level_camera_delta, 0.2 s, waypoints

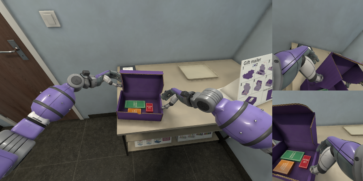R 147 451 355, -58 81 4, 13 4 99, 57, tips 18 11 124, 21 82 125, 4 82 125, -12 83 122. L -85 389 452, 90 42 -5, -6 0 -100, 47, tips 12 -16 124, 21 -79 125, 4 -78 125, -13 -79 121. Base. Camera 1357, 0 71 70, 100 0 0

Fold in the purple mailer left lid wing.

R498510499499500499498t497503500i500499500m500499500r499500499 L515498506500500500503t504503501i500500500 B500500500
